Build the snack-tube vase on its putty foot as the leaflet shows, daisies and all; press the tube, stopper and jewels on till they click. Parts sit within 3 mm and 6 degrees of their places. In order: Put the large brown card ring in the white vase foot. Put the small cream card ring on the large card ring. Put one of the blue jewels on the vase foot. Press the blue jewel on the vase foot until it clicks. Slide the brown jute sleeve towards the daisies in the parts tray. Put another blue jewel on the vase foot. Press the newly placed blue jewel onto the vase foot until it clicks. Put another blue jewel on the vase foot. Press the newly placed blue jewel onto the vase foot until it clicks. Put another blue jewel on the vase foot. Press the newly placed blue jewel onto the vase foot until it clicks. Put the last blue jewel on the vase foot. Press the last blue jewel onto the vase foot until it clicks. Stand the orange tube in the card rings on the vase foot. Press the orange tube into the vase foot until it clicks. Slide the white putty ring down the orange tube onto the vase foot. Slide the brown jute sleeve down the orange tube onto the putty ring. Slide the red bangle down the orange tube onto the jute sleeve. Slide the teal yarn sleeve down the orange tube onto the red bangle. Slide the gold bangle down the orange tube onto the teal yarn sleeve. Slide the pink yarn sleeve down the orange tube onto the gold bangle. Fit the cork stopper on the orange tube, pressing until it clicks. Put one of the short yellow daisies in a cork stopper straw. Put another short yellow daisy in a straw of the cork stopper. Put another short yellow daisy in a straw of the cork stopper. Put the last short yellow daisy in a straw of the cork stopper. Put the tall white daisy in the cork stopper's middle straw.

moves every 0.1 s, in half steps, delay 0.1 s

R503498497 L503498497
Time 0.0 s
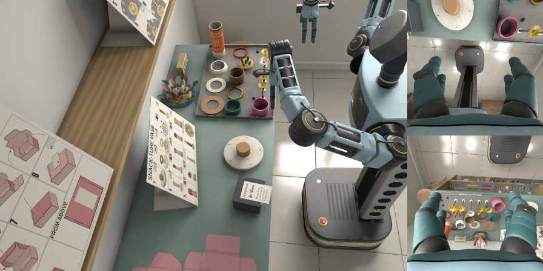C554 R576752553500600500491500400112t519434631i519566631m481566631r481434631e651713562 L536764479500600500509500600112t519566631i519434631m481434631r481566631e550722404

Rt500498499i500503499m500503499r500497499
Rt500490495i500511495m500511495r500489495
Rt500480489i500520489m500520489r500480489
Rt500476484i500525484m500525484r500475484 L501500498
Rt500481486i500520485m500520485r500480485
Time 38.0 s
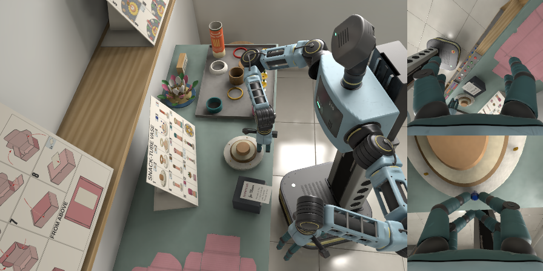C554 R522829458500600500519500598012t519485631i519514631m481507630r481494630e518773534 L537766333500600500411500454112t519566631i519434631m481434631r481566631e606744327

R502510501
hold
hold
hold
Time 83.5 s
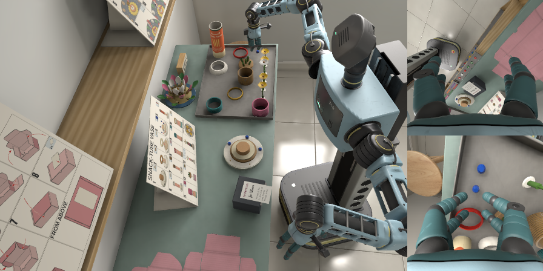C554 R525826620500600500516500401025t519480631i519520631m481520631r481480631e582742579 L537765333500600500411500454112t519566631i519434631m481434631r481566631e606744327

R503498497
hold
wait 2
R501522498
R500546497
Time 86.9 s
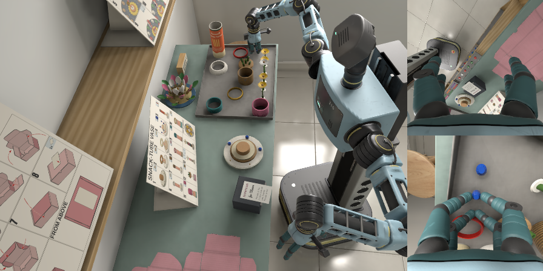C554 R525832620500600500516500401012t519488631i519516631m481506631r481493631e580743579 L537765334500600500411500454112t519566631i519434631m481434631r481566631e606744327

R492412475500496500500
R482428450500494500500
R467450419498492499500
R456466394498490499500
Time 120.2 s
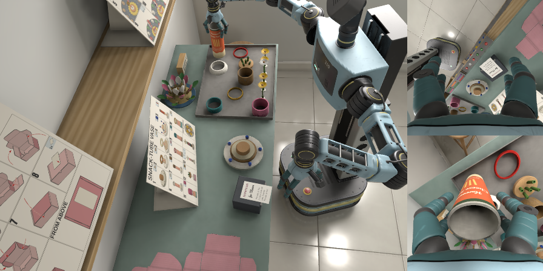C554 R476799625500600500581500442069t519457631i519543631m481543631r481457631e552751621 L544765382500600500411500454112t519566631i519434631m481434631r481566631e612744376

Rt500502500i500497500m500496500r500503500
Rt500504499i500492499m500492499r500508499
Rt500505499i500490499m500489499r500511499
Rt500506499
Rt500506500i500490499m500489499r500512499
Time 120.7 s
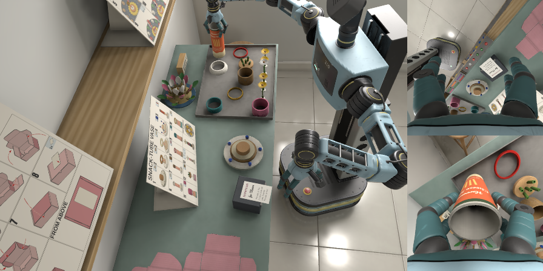C554 R476799625500600500581500442053t519465631i519535631m481535631r481464631e552751621 L544765382500600500411500454112t519566631i519434631m481434631r481566631e612744376

hold
hold
R501472498r500511498
R501446498
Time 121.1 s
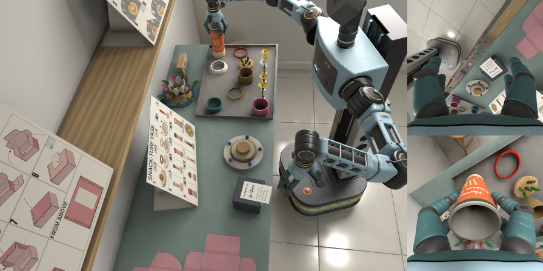C554 R476799625500600500581500442053t519466631i519535631m481535631r481464631e552751621 L544765382500600500411500454112t519566631i519434631m481434631r481566631e612744376

R503430497
R505430488
R510442461500498500500
R514456428
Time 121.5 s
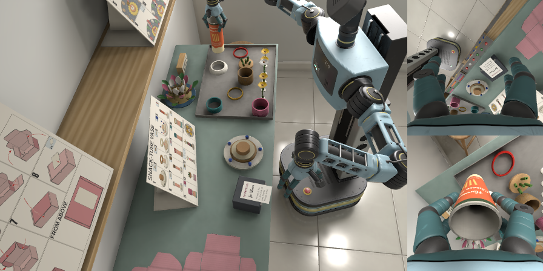C554 R476788624500600500581500442053t519466631i519535631m481535631r481465631e551750620 L544765382500600500411500454112t519566631i519434631m481434631r481566631e612744376

R517470396500496500500e500492500
R520478375e496494499
R522484363498496499500e488498495
R524488360498496499500e478504489
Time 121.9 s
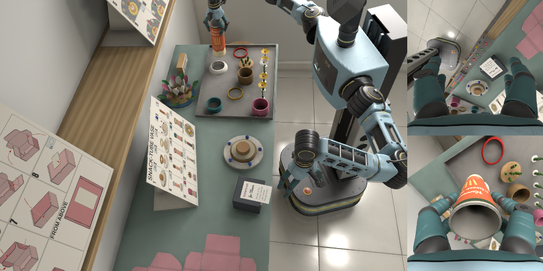C554 R479783604499600501583501444053t519466631i519535631m481535631r481465631e551748620 L544765382500600500411500454112t519566631i519434631m481434631r481566631e613743376

R523490359498496499500e472506484
R524492358498496499500e461502478
R524492358498496499500
R524492358497496497500
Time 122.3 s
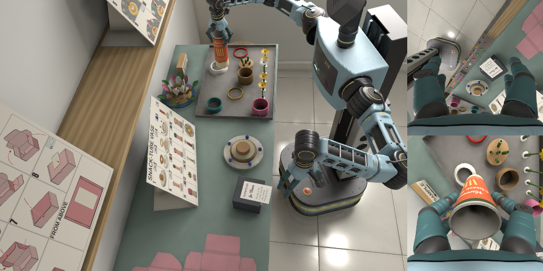C554 R482781584499600501584501445053t519466631i519535631m481535631r481465631e548749618 L544765382500600500411500454112t519566631i519434631m481434631r481566631e612744376

R524492358497496497500
R524492358497496500500
R524492358497496500500e437494444
R524492358497496500500e440478438 Le497500500
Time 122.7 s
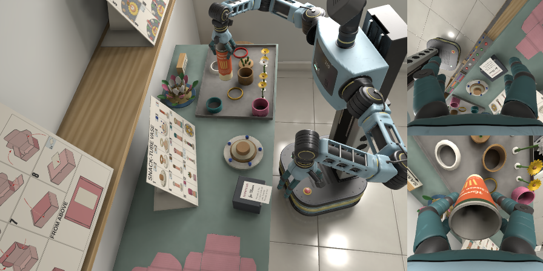C554 R486780557500600501585501447052t519466631i519535631m481535631r481465631e536749609 L544766382500600500411500454112t519566631i519434631m481434631r481566631e612744376

R524492358498496499500e441470431
R524492358498494499500e443466425
R523490359e445464416
R523490359497496500500e449470409
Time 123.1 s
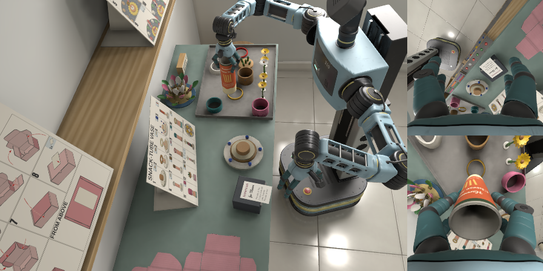C554 R489779536500600501586500449053t519466631i519535631m481535631r481465631e529746600 L544766382500600500411500454112t519566631i519434631m481434631r481566631e612744376

R523490359497496500500
R523492359497496500500
R524492358
R524492358497496500500e473468380
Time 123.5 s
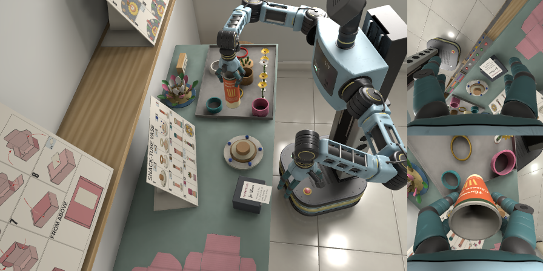C554 R492777512500600501587500451052t519466631i519535631m481535631r481465631e520741584 L544766382500600500411500454112t519566631i519434631m481434631r481566631e612744376

R524492358499496502500e485464379
R524492360499496502500
R523494362499496502500
R522498361497496500500
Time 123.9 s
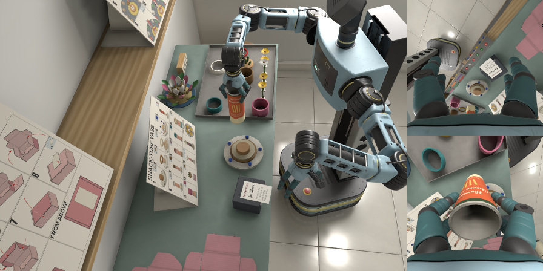C554 R496776489501600501588500453052t519466631i519535631m481535631r481465631e517736563 L544766382500600500411500454112t519566631i519434631m481434631r481566631e612744376

R523506362497496500500
R524516368496496502500
R519528395497496503500
R514536428
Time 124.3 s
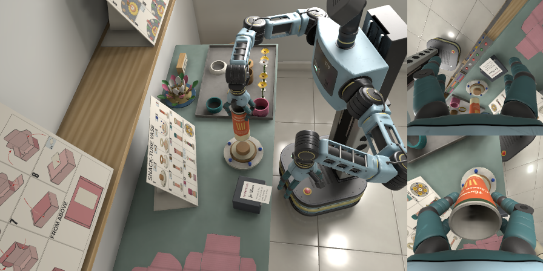C554 R499777466501600501589499455052t519466631i519535631m481535631r481465631e520735541 L544766382500600500411500454112t519566631i519434631m481434631r481566631e612744376

R507530461
hold
hold
hold
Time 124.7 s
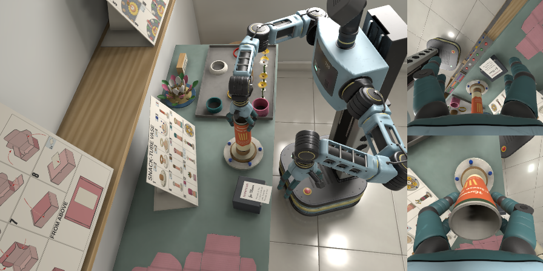C554 R500782459500600501590500456052t519466631i519535631m481535631r481465631e523737531 L544766382500600500411500454112t519566631i519434631m481434631r481566631e612744376

hold
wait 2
R502500504
R503500505
hold
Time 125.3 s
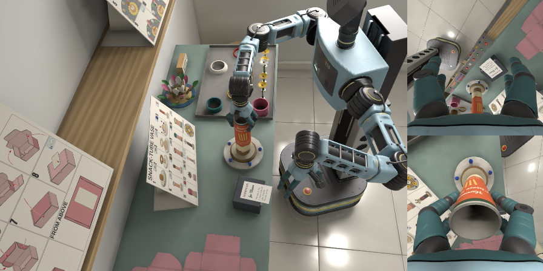C554 R500782458500600500590500456052t519466631i519535631m481535631r481465631e523737531 L544766382500600500411500454112t519566631i519434631m481434631r481566631e612744376

R502498504
hold
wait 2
R497506503498502499500
R495514503500504497500
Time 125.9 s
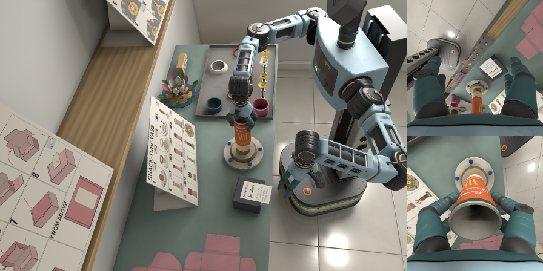C554 R500782459500600500590500456052t519466631i519535631m481535631r481465631e522737532 L544766382500600500411500454112t519566631i519434631m481434631r481566631e612744376

R495518503
R497520503
R500520503
R502524504
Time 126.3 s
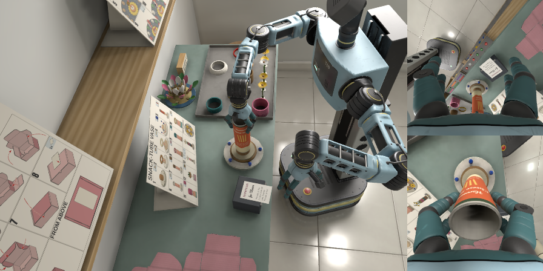C554 R499785459501600500589499455052t519466631i519535631m481535631r481465631e522738531 L544766382500600500411500454112t519566631i519434631m481434631r481566631e612744376

R502526504
R502526504
R503518503
hold
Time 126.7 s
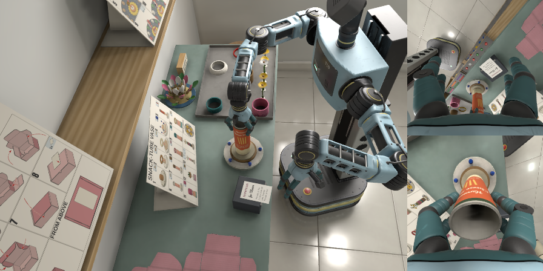C554 R499790459501600500589499455052t519466631i519535631m481535631r481465631e522740532 L544766382500600500411500454112t519566631i519434631m481434631r481566631e612744376

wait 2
Rt500504499i500493499m500492499r500508499
Rt500501500i500498500m500497500r500503500
Rt500499500i500501500m500501500r500499500
Rt500497500i500503500m500503500r500497500
Rt500495500i500505500m500505500r500495500
Rt500491500i500509500m500509500r500491500
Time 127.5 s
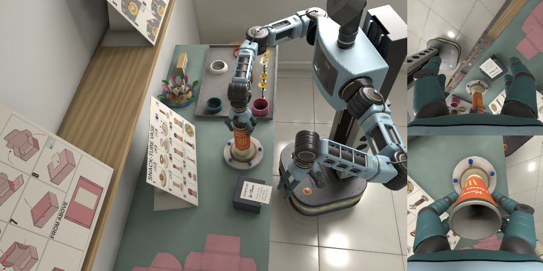C554 R499790459501600500589499455056t519464631i519536631m481536631r481463631e522741532 L544766382500600500411500454112t519566631i519434631m481434631r481566631e612744376

Rt500493500i500507500m500507500r500494500
Rt500496500i500504500m500504500r500497500
R500496503
R500480503
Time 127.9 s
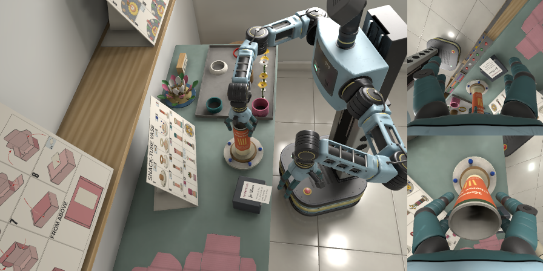C554 R499790459501600500589499455071t519456631i519543631m481543631r481456631e522741532 L544766382500600500411500454112t519566631i519434631m481434631r481566631e612744376

R502462501
R502446501
R503438503500500503500
R503440503
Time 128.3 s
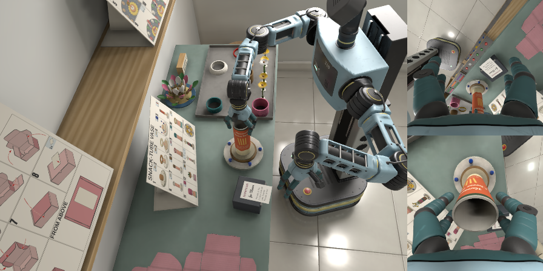C554 R499785459501600500589499454071t519456631i519543631m481543631r481456631e522739531 L544766382500600500411500454112t519566631i519434631m481434631r481566631e612744376

R503446503
R502464501
R500480503
hold
